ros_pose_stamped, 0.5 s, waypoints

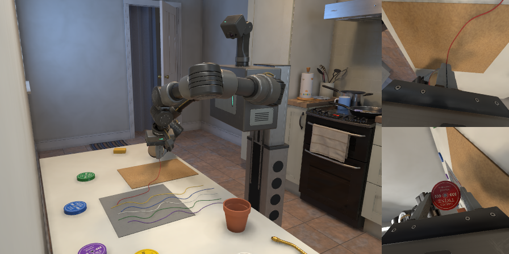R 478 34 87, 63 76 -18, -26 -1 -96, 69. L 483 90 78, -2 -38 -92, 100 -5 0, 0. Base. Camera 768 1237 503, -34 -91 -25, -94 35 0
right_pose: {position: {x: 0.4784, y: 0.0339, z: 0.0870}, orientation: {x: -0.692, y: 0.330, z: -0.154, w: 0.623}}
right_gripper: {position: 0.0693}
left_pose: {position: {x: 0.4835, y: 0.0897, z: 0.0776}, orientation: {x: 0.712, y: 0.674, z: -0.141, w: 0.134}}
left_gripper: {position: 0.0003}
base: {forward: 0.0000, left: 0.0000, turn_left: 0.000}

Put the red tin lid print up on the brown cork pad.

right_pose: {position: {x: 0.4783, y: 0.0343, z: 0.0870}, orientation: {x: -0.692, y: 0.330, z: -0.155, w: 0.623}}
right_gripper: {position: 0.0633}
left_pose: {position: {x: 0.4830, y: 0.0750, z: 0.0837}, orientation: {x: 0.715, y: 0.671, z: -0.142, w: 0.134}}
left_gripper: {position: 0.0020}
